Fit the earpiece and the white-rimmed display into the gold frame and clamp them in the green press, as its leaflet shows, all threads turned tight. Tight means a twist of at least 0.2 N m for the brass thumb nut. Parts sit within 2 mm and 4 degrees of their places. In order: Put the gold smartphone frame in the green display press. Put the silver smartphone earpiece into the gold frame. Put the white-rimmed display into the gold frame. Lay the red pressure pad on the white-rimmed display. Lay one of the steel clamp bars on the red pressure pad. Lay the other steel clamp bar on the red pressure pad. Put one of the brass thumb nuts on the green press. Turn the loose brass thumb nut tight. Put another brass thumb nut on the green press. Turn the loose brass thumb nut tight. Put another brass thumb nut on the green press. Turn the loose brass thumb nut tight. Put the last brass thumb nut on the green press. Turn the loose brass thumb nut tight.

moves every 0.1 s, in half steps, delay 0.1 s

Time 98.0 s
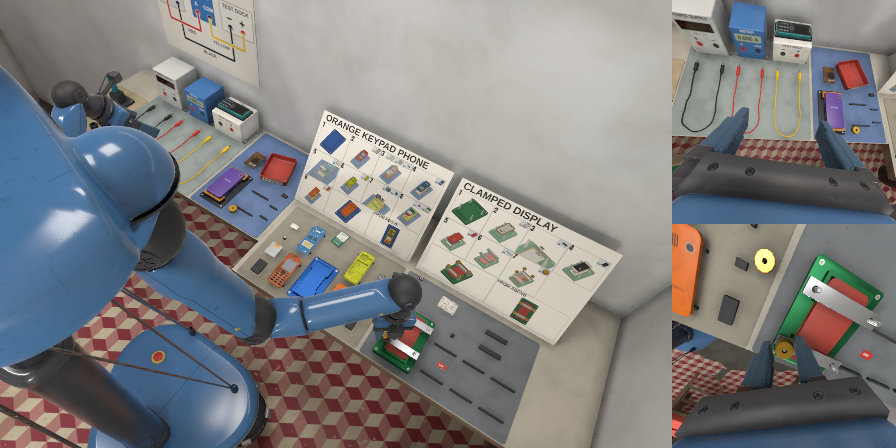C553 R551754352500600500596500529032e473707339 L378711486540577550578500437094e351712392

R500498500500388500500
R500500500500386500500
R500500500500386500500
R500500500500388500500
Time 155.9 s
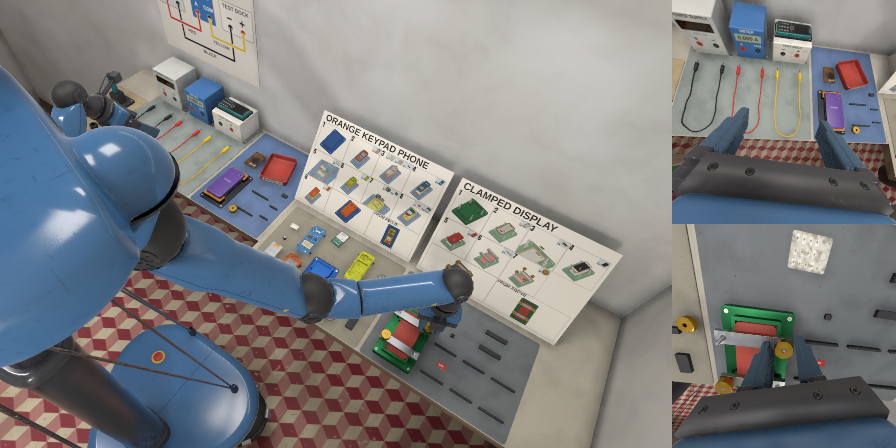C553 R580754358500600500600500497032e501690344 L378711486540577550578500437094e351712392

R500498500500388500500
R500498500500386500500
R500500500500386500500
R500500500500388500500
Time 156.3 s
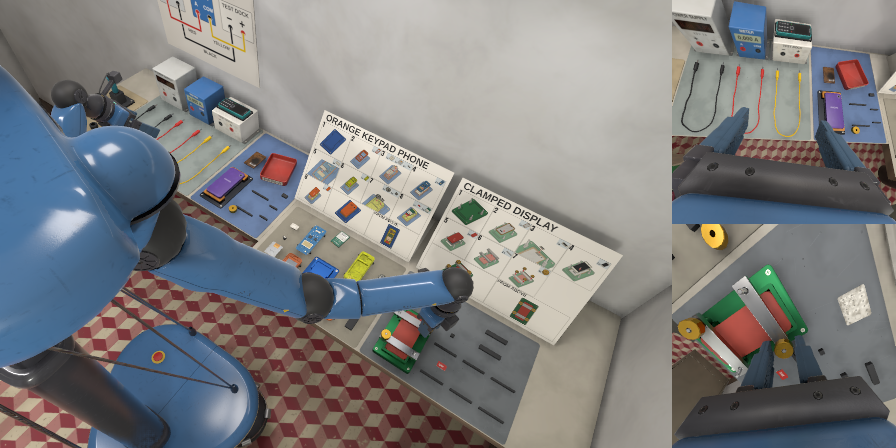C553 R580754358500600500566500575032e501690344 L378711486540577550578500437094e351712392

R500498500498388500500
R500498500498388500500
R500500500500386500500
R500500498500386500500
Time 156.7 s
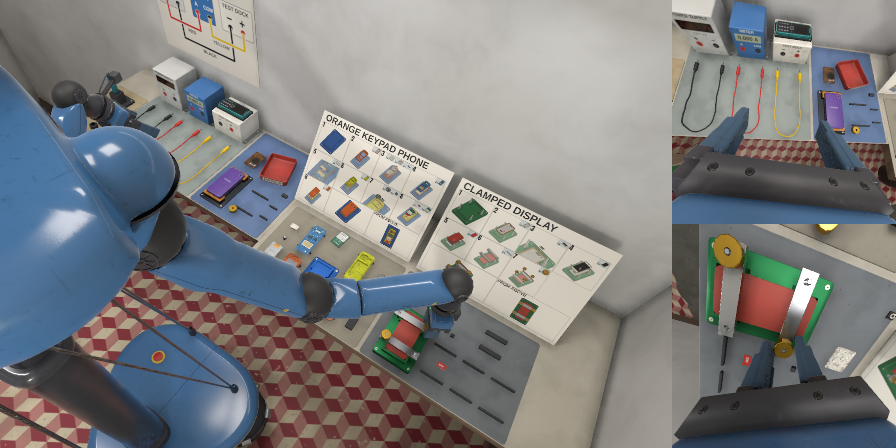C553 R580754358500600500485500599032e501690344 L378711486540577550578500437094e351712392

R500500498500388500500
R500500500500388500500
R500500500500388500500
R500498500500386500500
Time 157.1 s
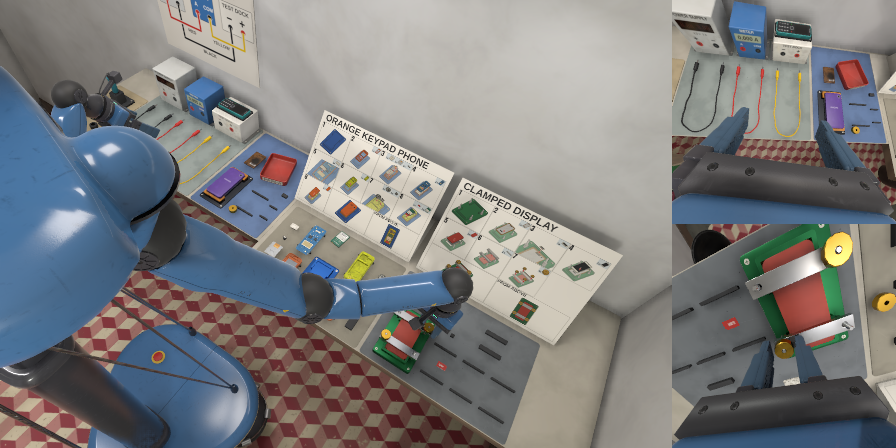C553 R580754358500600500414500552032e501690344 L378711486540577550578500437094e351712392

R500498500498386500500
R500500500498388500500
R498500500500388500500
R498500500500388500500
